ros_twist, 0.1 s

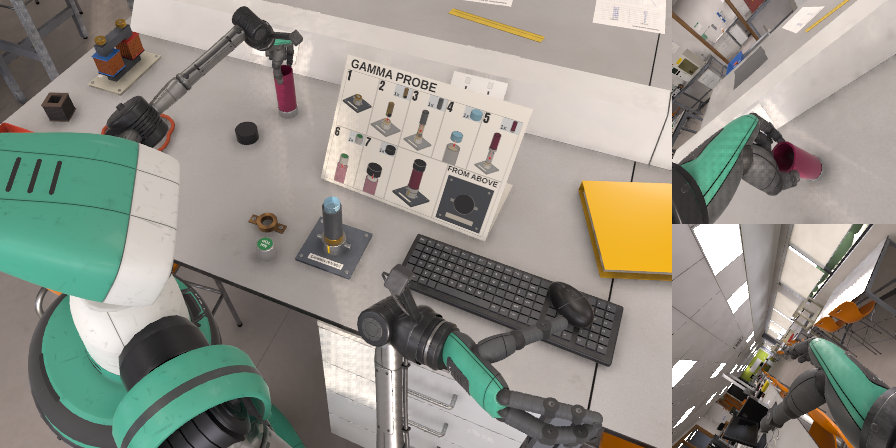R 391 -454 438, 83 -54 17, -56 -82 10, 96, tips 15 -12 123, 21 106 124, 4 106 125, -13 107 122, -28 104 102. L 606 560 132, 0 0 -100, -82 -58 0, 27, tips 15 -17 124, 14 -75 125, 7 -43 64, -10 -41 57, -22 -41 52. Base. Camera 52 -539 1019, 33 53 -78, 83 -56 -4

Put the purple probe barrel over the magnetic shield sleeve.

right_twist: {linear: {x: 0.000, y: 0.000, z: 0.000}, angular: {x: 0.00, y: 0.00, z: 0.00}}
right_gripper: {position: 0.096}
right_thumb: {thumb_x: 0.000, thumb_y: 0.000, thumb_z: 0.000}
right_index: {index_x: 0.000, index_y: 0.000, index_z: 0.000}
right_middle: {middle_x: 0.000, middle_y: 0.000, middle_z: 0.000}
right_ring: {ring_x: 0.000, ring_y: 0.000, ring_z: 0.000}
right_little: {little_x: 0.000, little_y: 0.000, little_z: 0.000}
left_twist: {linear: {x: -0.046, y: -0.126, z: 0.083}, angular: {x: 0.00, y: -0.03, z: 0.09}}
left_gripper: {position: 0.012}
left_thumb: {thumb_x: 0.000, thumb_y: 0.000, thumb_z: 0.000}
left_index: {index_x: 0.000, index_y: 0.000, index_z: 0.000}
left_middle: {middle_x: 0.000, middle_y: 0.000, middle_z: 0.000}
left_ring: {ring_x: 0.000, ring_y: 0.000, ring_z: 0.000}
left_little: {little_x: 0.000, little_y: 0.000, little_z: 0.000}
cmd_vel: {linear: {x: 0.000, y: 0.000}, angular: {z: 0.00}}
